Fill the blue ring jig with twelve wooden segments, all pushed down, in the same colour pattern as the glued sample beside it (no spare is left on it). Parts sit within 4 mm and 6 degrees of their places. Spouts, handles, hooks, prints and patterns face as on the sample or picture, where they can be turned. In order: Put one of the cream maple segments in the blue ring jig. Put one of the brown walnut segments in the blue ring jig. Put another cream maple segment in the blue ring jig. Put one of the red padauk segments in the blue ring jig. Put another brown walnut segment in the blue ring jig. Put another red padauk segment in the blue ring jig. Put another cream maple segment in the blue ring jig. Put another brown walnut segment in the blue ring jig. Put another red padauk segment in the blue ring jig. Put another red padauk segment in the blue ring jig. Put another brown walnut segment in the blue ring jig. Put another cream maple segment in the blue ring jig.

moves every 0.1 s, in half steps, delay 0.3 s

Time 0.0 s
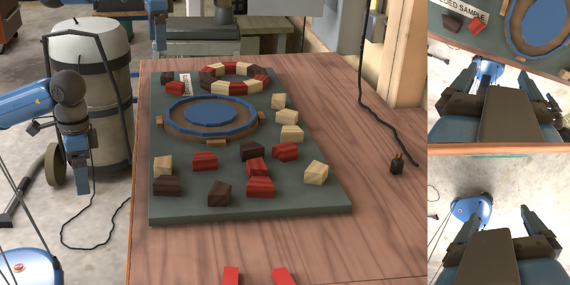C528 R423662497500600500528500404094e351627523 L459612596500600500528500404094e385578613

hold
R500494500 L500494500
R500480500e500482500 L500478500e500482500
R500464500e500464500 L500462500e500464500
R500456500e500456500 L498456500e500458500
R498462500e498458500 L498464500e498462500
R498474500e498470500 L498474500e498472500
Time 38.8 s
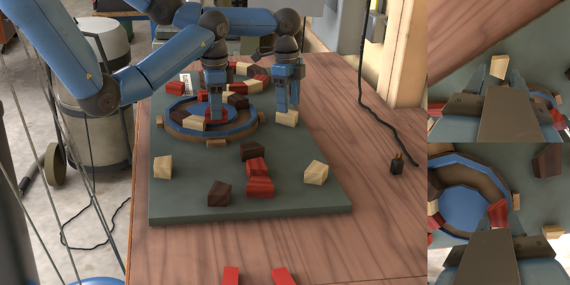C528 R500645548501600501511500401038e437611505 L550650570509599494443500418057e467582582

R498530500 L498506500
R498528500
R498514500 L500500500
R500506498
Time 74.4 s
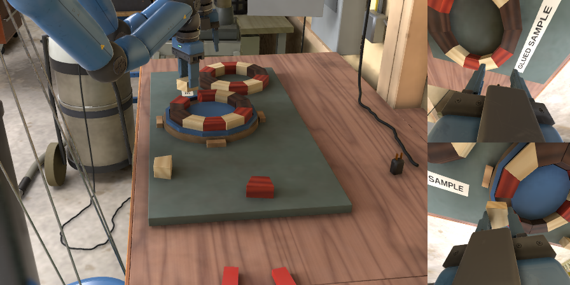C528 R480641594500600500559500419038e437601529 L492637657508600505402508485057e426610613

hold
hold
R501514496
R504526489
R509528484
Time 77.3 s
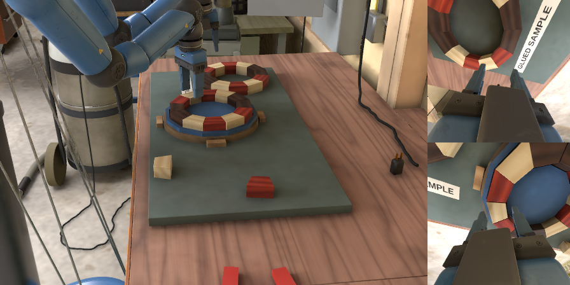C528 R483644589501600501559500419057e436603526 L491637657508600505402508485057e426610613

R501498400508502488500
R499500401506502489500
R499502403503502491500
R499502403501502492500
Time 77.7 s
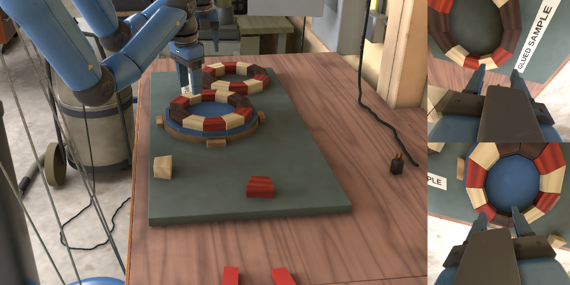C528 R483637570509599507558500418057e429612511 L491637657508600505402508485057e426610613

R501502402501502494500
R501500402499502494500
R501500400
R499500403498502498500
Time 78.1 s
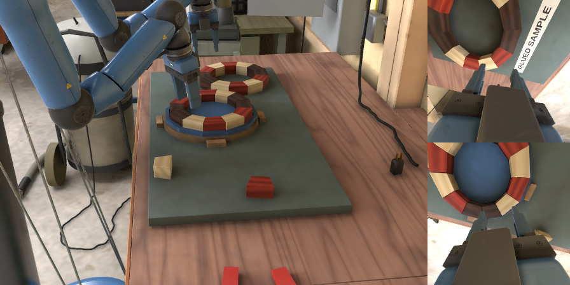C528 R483637551515598509557499418057e422616499 L491637657508600505402508485057e426610613

R500500407498502498500
R501502413
R500502433
R500500453
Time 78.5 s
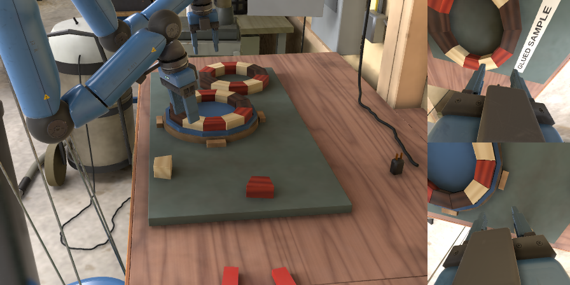C528 R483637529518598509556497417057e414619489 L491637657508600505402508485057e426610613

R499500474
R500500488500502498500
R501500496
hold
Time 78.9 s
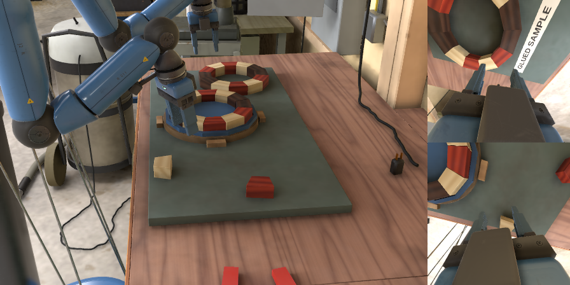C528 R483637516518598508556497417057e408619484 L491637657508600505402508485057e426610613

hold
hold
hold
hold
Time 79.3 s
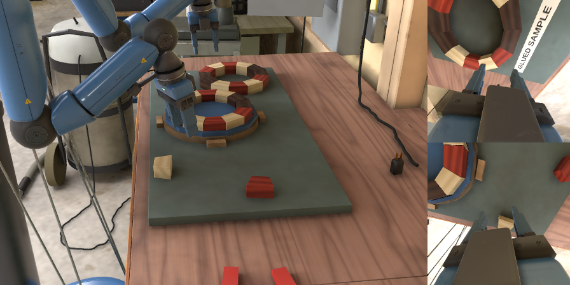C528 R483637515519598508555496416057e407619484 L491637657508600505402508485057e426610613

hold
hold
hold
hold
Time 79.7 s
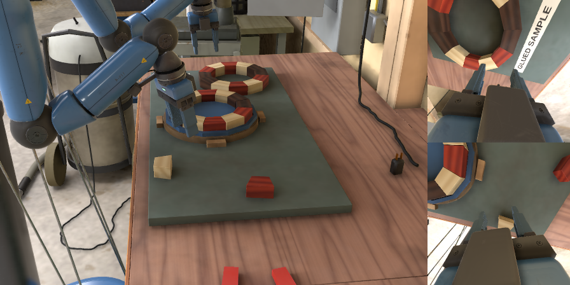C528 R483637515519598508555496416057e407619484 L491637657508600505402508485057e426610612

hold
hold
hold
hold
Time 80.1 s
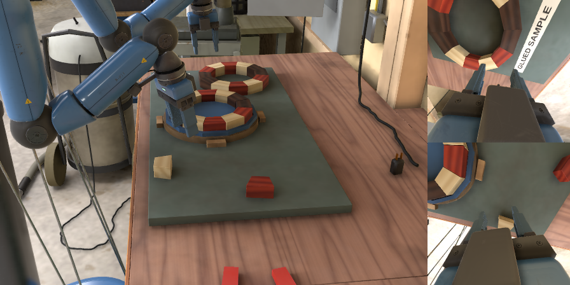C528 R483637515519598508555496416057e407619484 L491637657508600505402508485057e426610612

done
